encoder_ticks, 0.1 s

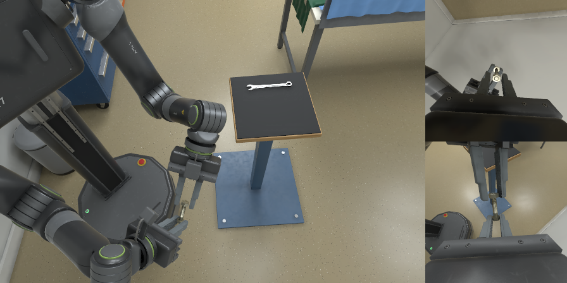R joints 34 -8 80 40 -102 100, 548 31 157, -7 70 -71, 97 20 11, 16. L joints 23 4 105 -133 100 148, 533 75 195, 22 -69 -69, 86 47 -19, 25. Torso joints 819. Camera 751 -19 824, -38 35 -86, 74 67 -5
2433,1952,2956,2506,884,3190,16,2314,2088,3239,532,3184,3735,25,819

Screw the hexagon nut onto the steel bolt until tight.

2433,1952,2956,2507,884,3190,0,2316,2087,3236,532,3184,3735,0,819
